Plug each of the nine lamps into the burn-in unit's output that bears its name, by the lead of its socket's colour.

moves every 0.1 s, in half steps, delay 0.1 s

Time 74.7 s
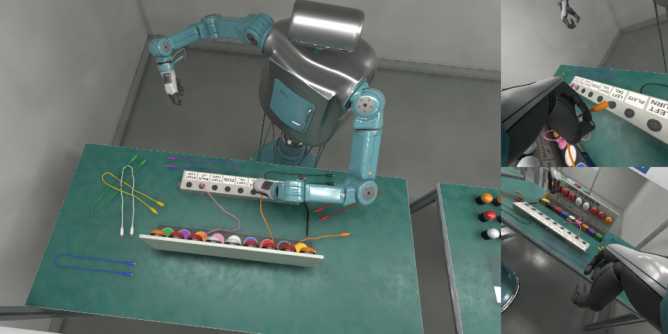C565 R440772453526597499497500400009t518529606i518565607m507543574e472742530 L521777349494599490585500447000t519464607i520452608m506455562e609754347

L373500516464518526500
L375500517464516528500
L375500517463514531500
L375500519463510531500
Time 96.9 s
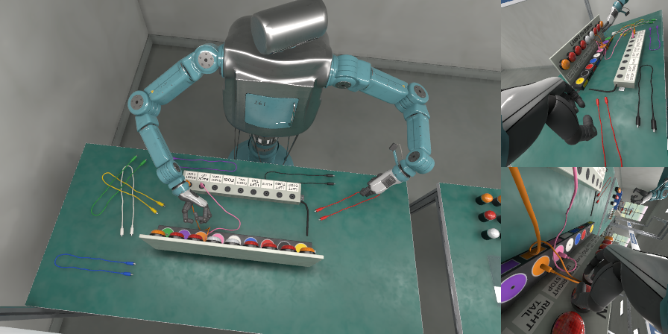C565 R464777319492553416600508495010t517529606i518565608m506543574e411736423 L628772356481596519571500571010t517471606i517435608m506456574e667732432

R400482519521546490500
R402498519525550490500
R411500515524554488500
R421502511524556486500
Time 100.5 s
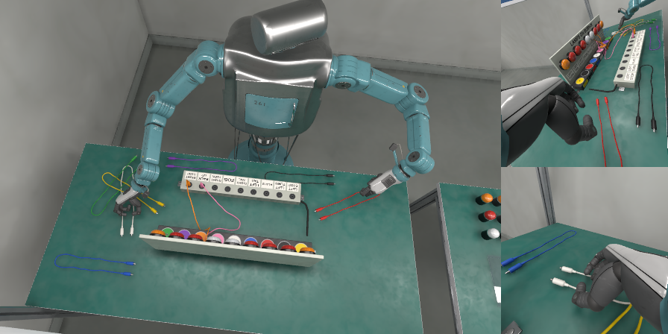C565 R394810333505580440400500491010t517529606i518565607m506543574e423760436 L628772356481597519571500571010t517471606i517435608m506456574e667732432

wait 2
R502518487
R506534475500502500500
R507538470
R505532473
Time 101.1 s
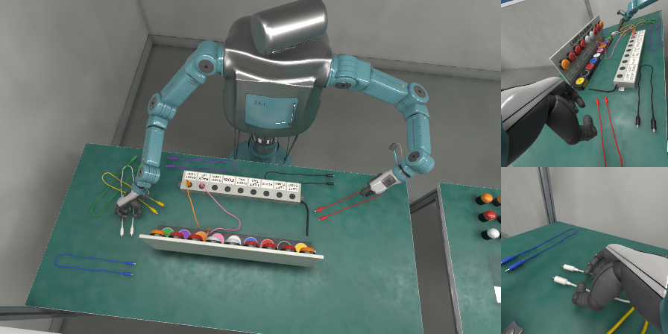C565 R394815330505580440400501492010t517529606i518565607m506543574e427762431 L628772356482597519571500571010t517471606i517435608m506456574e667732432

R503526479
R502522486
R501518492
R499514496
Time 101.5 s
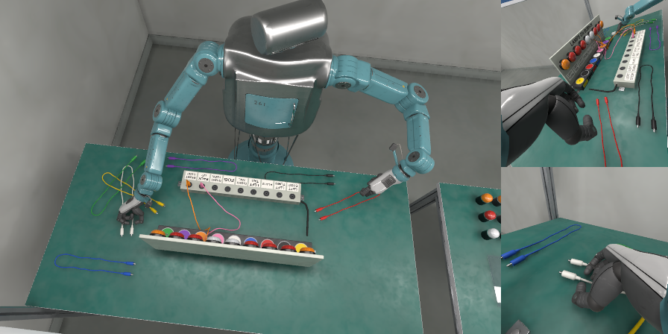C565 R395820326505580440400500492010t517529606i518565607m506543574e431763426 L628772356482597519571500571010t517471606i517435608m506456574e667732432

R500512500
Rt500501500i500499500
R500510502502500500500t500504499i501496499m500500498
Rt500507498i501493498m500500497
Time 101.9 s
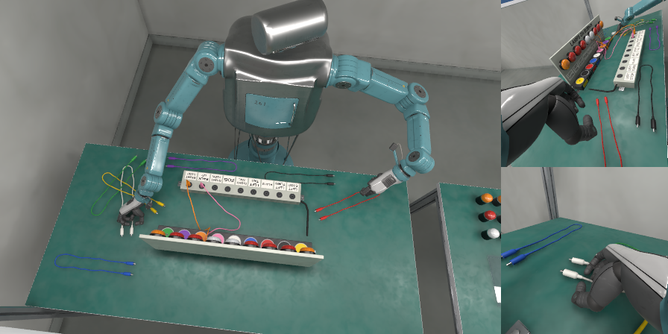C565 R395820325505579439400500492009t518530606i518564607m506543574e431763425 L628772356481597518571500571010t517471606i517435608m506456574e667732432

Rm500500497
Rm500500497
Rt499501500i500500501m500500497
Rt499503500i500498501m500500497
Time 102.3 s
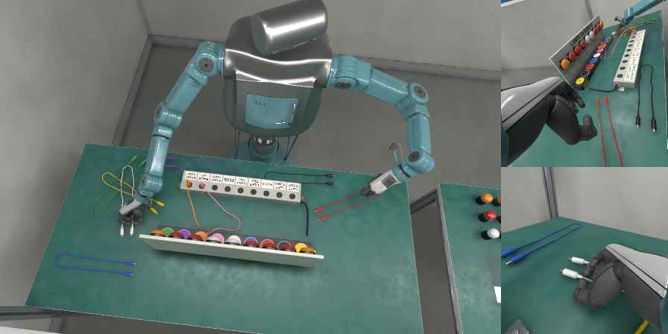C565 R395821325505580440400500492000t519536604i519558605m506543570e431763425 L628772356481597519571500571010t517471606i517435608m506456574e667732432

Rt501511495i502490496m500500497
Rt502519489i504483490m500500497
Rt503520488i504482489
Rt502519488i503482489m500501498
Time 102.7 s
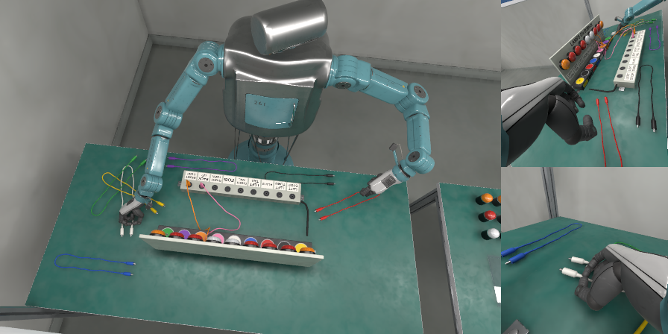C565 R395821326505580440400500492000t519540603i519554604m507543566e431763425 L628772356481597519571500571010t517471606i517435608m506456574e667732432

Rt502519488m500501498
Rt502520487i504481488m500501498
Rt503521486i504481487m500501498
Rt503521485i504480486
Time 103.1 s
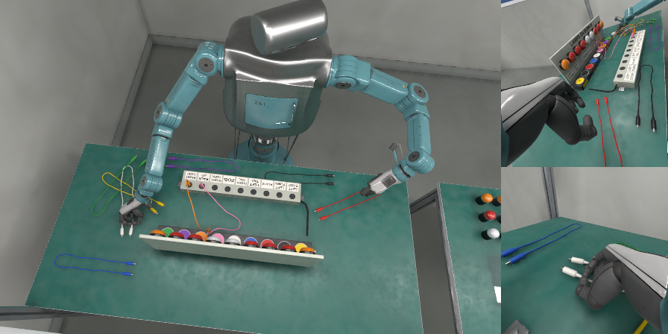C565 R395821326505580440400500492000t519541604i519553606m507544564e431763425 L628772356481597518571500571010t517471606i517435608m506456574e667732432

hold
R502502500t503522484
R502482500500494500500e483488509
R508454499500486500500i505479485
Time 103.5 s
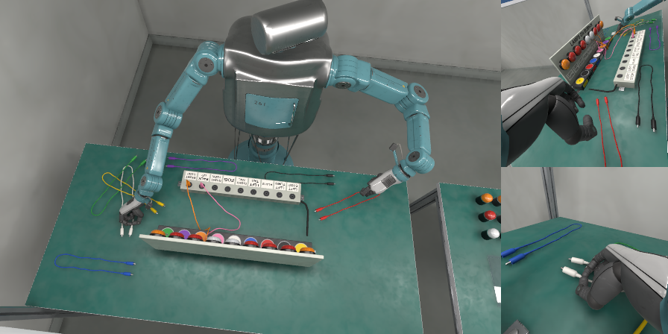C565 R395820326506580440400500491000t519541605i519553607m507545563e430762426 L628772356481596519571500571010t517471606i517435608m506456574e667732432

R519422495502472500500t503521485i505480486
R533406492504458501500t502518488i504483488m500501499
R542400485507446503500t502515491i503486491m500501498
R539402481509442503500m500500499
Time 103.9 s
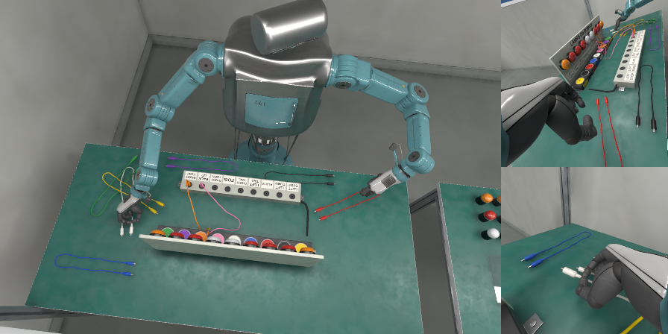C565 R400804325517581444405499469000t518541606i519553607m507546562e419753431 L628772356481597519571500571010t517471606i517435608m506456574e666732432

R518402475511440504500t502517488i504484489
R504402477512440508500t502520486i504482487m500499501
R522410488512440512500t503522483i505480484
R553426501515440514500t503521484i505480485
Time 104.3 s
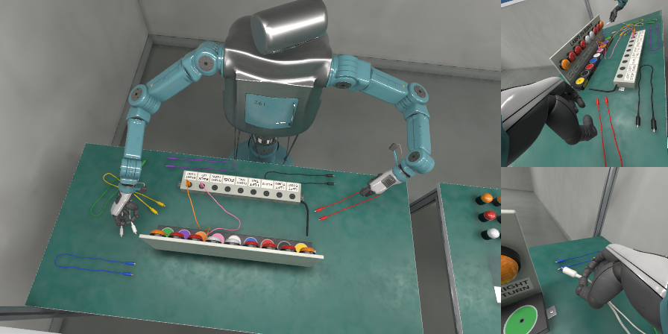C565 R405785321533586462426499433000t518541606i519553608m507545562e410738428 L628772356481597519571500571010t517471606i517435608m506456574e666732432

R576442507515440518500t502519487i504482487
R583454508514440522500t502519486i504481486
R585466508513442526500t503522483i505480484
R587476508511442529500t504524481i506478482
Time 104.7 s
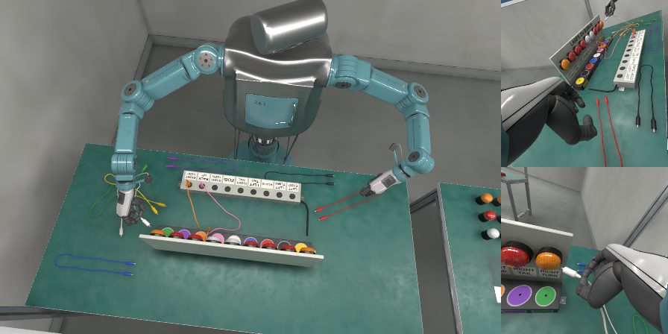C565 R420774323531594486460499408000t518541606i519553608m507545562e409733424 L628772356482597519571500571010t517471606i517435608m506456574e666732432

R588484503509444531500i505478482e512492463
R587488501506446534500
R587494499502446536500
R585498500500446538500t503520485i505480485
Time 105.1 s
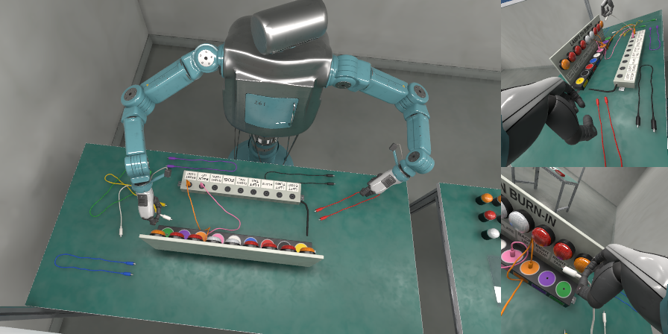C565 R438771324511599500499500400000t518542606i519553608m507545562e413733417 L628772356482597519571500571010t517471606i517435608m506456574e666732432

R583502498497448539500t502517489i504484489m500501499
R583504496492450538500t501513492i503487492
R582508494486450539500t501512493i502488493
R582510492482452540500
